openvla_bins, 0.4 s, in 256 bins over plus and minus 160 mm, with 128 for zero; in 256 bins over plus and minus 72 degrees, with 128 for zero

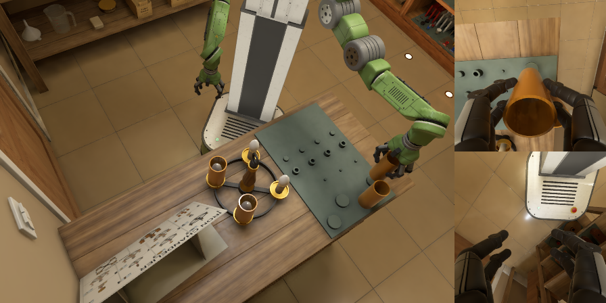R -85 -276 1655, -9 47 88, 97 24 -3, 70, tips 18 -43 147, 18 43 147, -18 43 147, -18 -43 147. L 535 45 1192, -8 48 87, 45 80 -40, 40, tips 19 28 146, 18 -28 146, -18 -28 146, -18 27 146. Base. Camera 2029, 8 -47 -88

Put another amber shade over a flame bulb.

128 128 128 128 128 128 142 128 128 128 128 128 128 128 128 128 128 128 128 75 102 86 129 125 123 51 128 128 128 128 128 128 128 128 128 128 128 128 128 128 128
